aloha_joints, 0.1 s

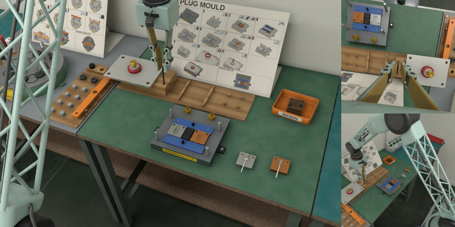R joints -5 37 98 0 49 5, 790 63 914, -8 -1 -100, 0 100 -1, 20. Torso joints 34. Base. Camera -55 -458 1672, 60 36 -72, 44 -90 -9
[-0.083, 0.646, 1.716, -0.001, 0.861, 0.080, 0.11, 0.034, 0.000, 0.000, 0.000]

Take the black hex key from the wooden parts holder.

[-0.080, 0.654, 1.738, 0.010, 0.814, 0.069, 0.11, 0.034, 0.000, 0.000, 0.000]
